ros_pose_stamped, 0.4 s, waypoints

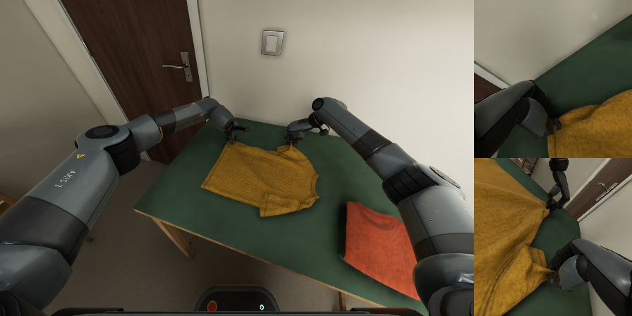R 714 -265 34, 7 -4 -100, 48 88 0, 0, tips 18 42 122, 24 57 123, 6 52 125, -13 51 121. L 743 21 27, 6 0 -100, -99 12 -6, 0, tips 16 -32 124, 24 -48 124, 6 -48 125, -13 -47 121. Base. Head 0 46. Camera 131 0 525, 70 0 -72, 0 -100 0
right_pose: {position: {x: 0.7145, y: -0.2648, z: 0.0337}, orientation: {x: 0.245, y: 0.969, z: -0.012, w: 0.037}}
right_gripper: {position: 0.0000}
right_thumb: {thumb_x: 0.0176, thumb_y: 0.0418, thumb_z: 0.1225}
right_index: {index_x: 0.0245, index_y: 0.0574, index_z: 0.1229}
right_middle: {middle_x: 0.0056, middle_y: 0.0519, middle_z: 0.1250}
right_ring: {ring_x: -0.0129, ring_y: 0.0508, ring_z: 0.1213}
left_pose: {position: {x: 0.7426, y: 0.0210, z: 0.0266}, orientation: {x: -0.664, y: 0.747, z: -0.022, w: 0.023}}
left_gripper: {position: 0.0000}
left_thumb: {thumb_x: 0.0159, thumb_y: -0.0321, thumb_z: 0.1235}
left_index: {index_x: 0.0235, index_y: -0.0478, index_z: 0.1239}
left_middle: {middle_x: 0.0056, middle_y: -0.0477, middle_z: 0.1249}
left_ring: {ring_x: -0.0126, ring_y: -0.0472, ring_z: 0.1211}
base: {forward: 0.0000, left: 0.0000, turn_left: 0.000}
head: {pan: 0.001, tilt: 0.800}

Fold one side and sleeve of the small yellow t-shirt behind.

right_pose: {position: {x: 0.7196, y: -0.2678, z: 0.0617}, orientation: {x: 0.265, y: 0.962, z: -0.019, w: 0.059}}
right_thumb: {thumb_x: 0.0209, thumb_y: 0.0661, thumb_z: 0.1108}
right_index: {index_x: 0.0240, index_y: 0.0479, index_z: 0.1192}
right_middle: {middle_x: 0.0056, middle_y: 0.0424, middle_z: 0.1203}
right_ring: {ring_x: -0.0130, ring_y: 0.0507, ring_z: 0.1213}
left_pose: {position: {x: 0.7467, y: 0.0229, z: 0.0401}, orientation: {x: -0.666, y: 0.744, z: -0.041, w: 0.038}}
left_thumb: {thumb_x: 0.0199, thumb_y: -0.0616, thumb_z: 0.1119}
left_index: {index_x: 0.0225, index_y: -0.0318, index_z: 0.1157}
left_middle: {middle_x: 0.0056, middle_y: -0.0386, middle_z: 0.1199}
left_ring: {ring_x: -0.0130, ring_y: -0.0470, ring_z: 0.1211}
base: {forward: 0.0000, left: 0.0000, turn_left: -0.001}
head: {pan: -0.001, tilt: 0.799}
